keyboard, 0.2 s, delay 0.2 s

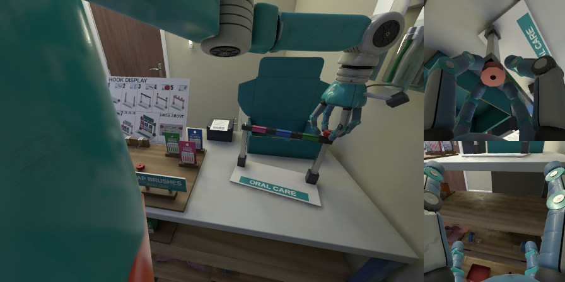R 223 411 -20, -7 -5 100, 68 73 9, 126, tips 0 -73 123, 72 0 123, 0 72 123, -72 0 123. L 313 190 375, 0 100 0, -25 -1 -97, 36, tips 0 25 123, 24 0 123, 0 -25 123, -25 0 123. Base. Head 57 30. Camera 1226, 0 50 86, 100 0 0

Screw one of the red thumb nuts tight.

L> d1 s1 e2 x11 thumb 0 -3 0 index -2 0 0 middle 0 3 0 ring 3 0 0
